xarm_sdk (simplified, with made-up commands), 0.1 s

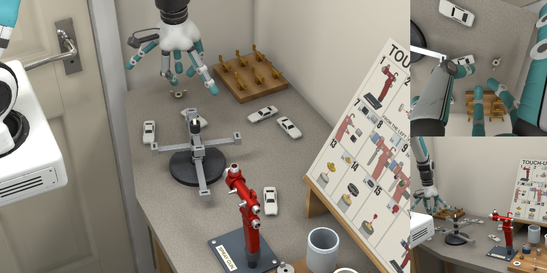R 502 211 105, 1 -1 -100, 80 60 0, 31, tips 0 -24 147, 112 -37 129, 14 19 147, -14 19 147, -111 -36 131. Base. Camera 68 -989 1030, 28 70 -66, 91 -41 -4
arm.set_servo_cartesian([502.5, 211.2, 104.8, 179.9, 0.5, 126.5])
arm.set_gripper_position(169)
arm.move_thumb(0.0, -23.8, 146.7)
arm.move_index(112.5, -36.6, 129.1)
arm.move_middle(13.7, 19.0, 146.7)
arm.move_ring(-14.1, 19.4, 146.7)
arm.move_little(-111.2, -36.2, 130.7)
base.move(0.0, 0.0, 0.0)

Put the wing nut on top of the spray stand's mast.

arm.set_servo_cartesian([510.9, 248.1, 76.4, 180.0, 0.0, 134.8])
arm.move_thumb(0.0, -23.9, 146.2)
arm.move_index(111.6, -36.7, 129.4)
arm.move_middle(14.2, 18.7, 146.6)
arm.move_ring(-14.0, 19.3, 146.5)
arm.move_little(-112.2, -36.3, 130.2)
base.move(0.0, -0.1, 0.0)
